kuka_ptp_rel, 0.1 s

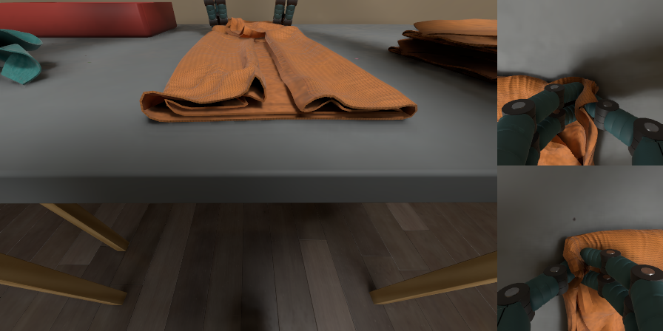R joints 117 30 -67 41 88 -96 -145, 664 -73 819, -7 5 -100, -100 -1 7, 0, tips 0 -9 145, 12 8 146, -12 6 146. L joints 117 29 -66 40 -92 96 37, 662 63 820, -7 -6 -100, 100 1 -7, 0, tips 0 11 145, 12 -4 146, -12 -3 146. Torso joints 337. Base. Head 0 45. Camera 170 0 859, 71 0 -71, 0 -100 0

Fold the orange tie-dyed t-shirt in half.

; hold
